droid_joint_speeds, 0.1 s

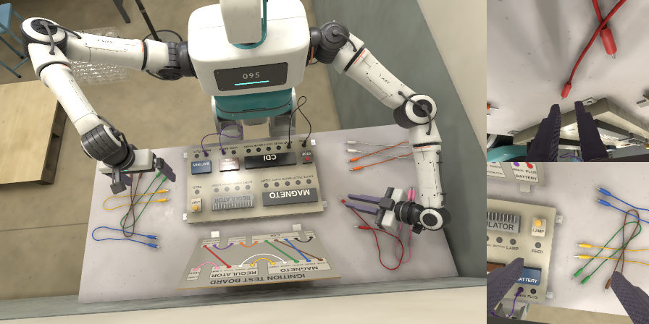R joints -17 128 24 113 -55 79 -147, 383 -333 259, 0 0 -100, 0 -100 0, 128. L joints 74 46 -94 46 131 -99 -126, 455 310 48, -39 -62 -68, 84 -54 0, 21. Torso joints 336. Base. Camera 653 -1 1017, -37 -6 -93, 6 99 -9

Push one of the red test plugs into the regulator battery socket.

[0.02, 0.00, 0.00, 0.02, 0.00, 0.01, 0.02, 0.00, -0.04, -0.36, -0.03, -0.51, -0.19, -0.23, -0.46, 0.83, 0.000, 0.000, 0.000, 0.00]
